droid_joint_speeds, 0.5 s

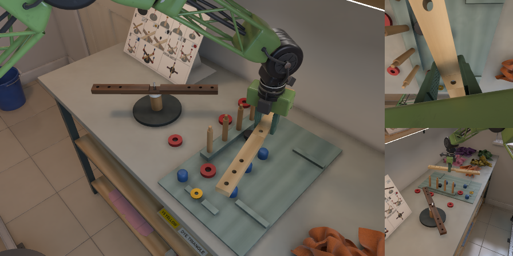R joints 8 49 77 0 54 -46, 1003 -140 147, 1 0 -100, 60 -80 1, 35. Torso joints 666. Base. Camera 596 -678 773, 24 68 -69, 93 -35 -2

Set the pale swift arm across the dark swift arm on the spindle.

[-0.21, -0.18, 0.36, 0.01, -0.17, -0.04, 0.74, 0.000, 0.000, 0.000, 0.000]
